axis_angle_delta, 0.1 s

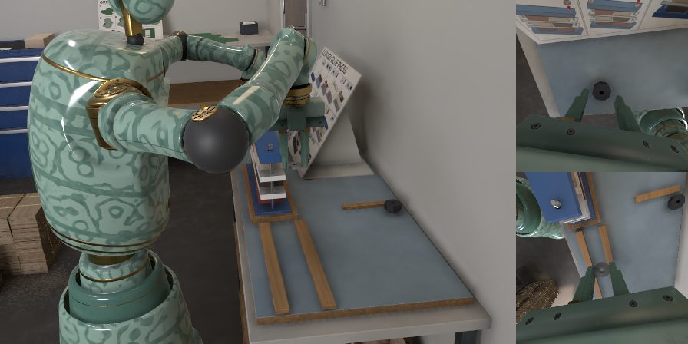R 437 -265 188, 1 0 -100, 100 -2 1, 27. L 410 341 66, 0 0 -100, -34 -94 0, 47. Base. Camera 279 -1198 572, 8 92 -39, 99 -11 -5

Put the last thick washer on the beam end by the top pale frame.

right position: -1.3 4.4 2.6; rotation: 0.54 0.83 0.13 0.4; gripper: 2.3
left position: 0.0 0.0 0.0; rotation: -0.46 -0.77 0.45 0.1
base: 0.0 0.0 0.0
